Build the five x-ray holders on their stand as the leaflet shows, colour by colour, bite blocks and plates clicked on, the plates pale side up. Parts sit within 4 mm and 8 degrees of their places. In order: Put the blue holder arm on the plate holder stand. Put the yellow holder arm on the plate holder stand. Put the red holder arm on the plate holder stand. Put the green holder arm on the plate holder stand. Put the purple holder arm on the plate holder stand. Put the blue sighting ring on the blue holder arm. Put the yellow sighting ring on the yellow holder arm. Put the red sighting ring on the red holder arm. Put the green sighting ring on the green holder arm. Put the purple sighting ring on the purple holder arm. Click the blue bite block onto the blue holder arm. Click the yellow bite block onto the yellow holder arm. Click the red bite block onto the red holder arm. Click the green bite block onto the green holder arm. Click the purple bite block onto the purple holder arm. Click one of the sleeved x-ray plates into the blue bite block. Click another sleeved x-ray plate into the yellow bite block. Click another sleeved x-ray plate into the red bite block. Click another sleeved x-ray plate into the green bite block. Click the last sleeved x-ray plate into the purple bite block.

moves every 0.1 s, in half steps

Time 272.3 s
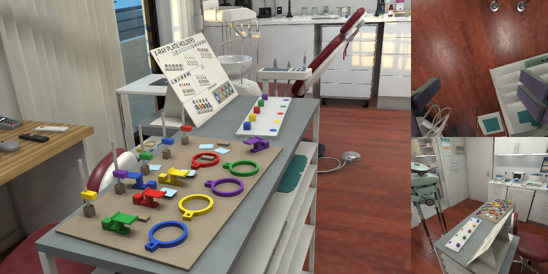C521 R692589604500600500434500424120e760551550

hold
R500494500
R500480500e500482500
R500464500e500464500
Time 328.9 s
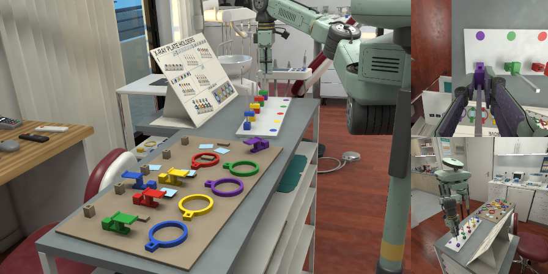C521 R556583631500600500470500404015e603551560

hold
R498504499
R498522499
R498542499
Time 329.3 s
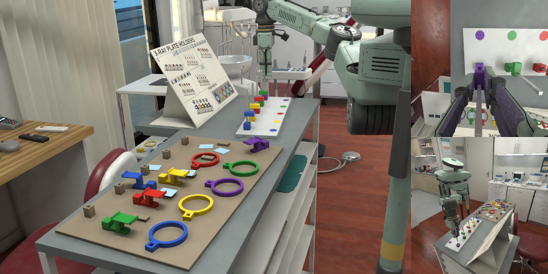C521 R555586631500600500470500404015e603552560

R498546499
R500538500502500501500
R500528500
R500526500
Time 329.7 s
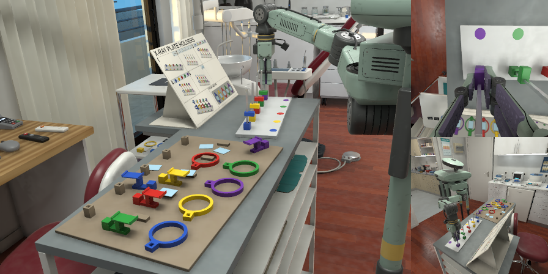C521 R555594631500600501470501404015e607557561

R500528500
R500528500
R500516500
Re503496499
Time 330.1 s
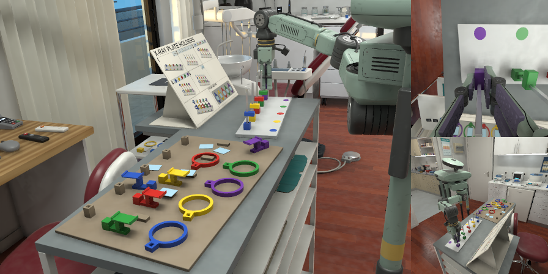C521 R555598631500600501470501404015e609560561

hold
hold
R498502499500500500521
hold
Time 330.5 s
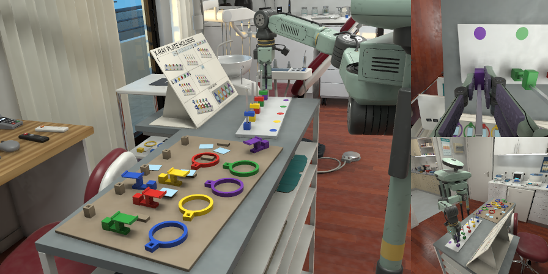C521 R555598631500600501470501404018e609559561

hold
hold
hold
hold
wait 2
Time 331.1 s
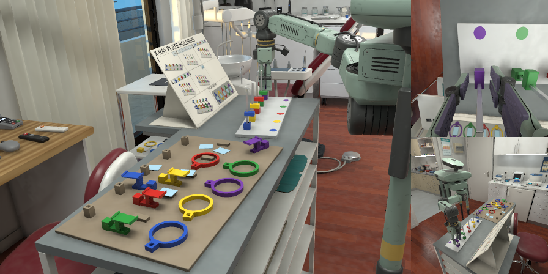C521 R555598631500600501470501404036e609559561

R504474500
R510452496
R535452484
R558472470
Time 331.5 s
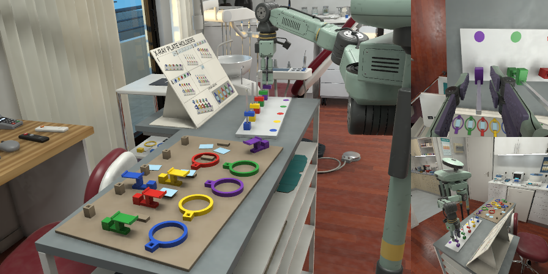C521 R558591629500600501471501404036e611556560

R560488456498502499500e582488476
R543498438e583474467
R514502415e577478465
R490504394497502501500e567490469
